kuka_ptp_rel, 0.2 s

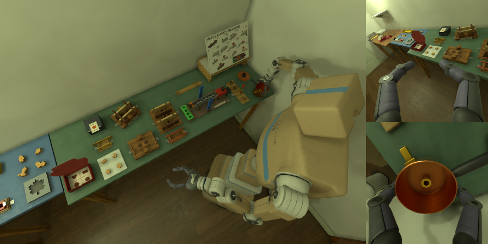R joints -14 65 -5 47 -59 -4 109, 125 -678 47, 0 0 -100, 41 -91 0, 104, tips 0 -62 146, 0 59 147. L joints -2 10 5 132 -5 -62 87, 482 338 364, 92 10 -37, -1 -96 -28, 51, tips 0 34 145, 0 -33 146. Torso joints 745. Base. Camera 372 470 1303, 17 -41 -89, -92 -40 1

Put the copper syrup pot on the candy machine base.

R: PTP_REL {A1 0.06, A2 -0.01, A3 -0.03, A4 -0.06, A5 -0.01, A6 -0.01, A7 -0.03}
R: GRIP(86.5)
R: SET_thumb({thumb_x 0.0, thumb_y 24.2, thumb_z -2.3})
R: SET_index({index_x 0.0, index_y -33.8, index_z -7.9})
L: PTP_REL {A1 0.03, A2 -0.03, A3 -0.03, A4 -0.02, A5 0.07, A6 -0.02, A7 -0.09}
L: GRIP(51.1)
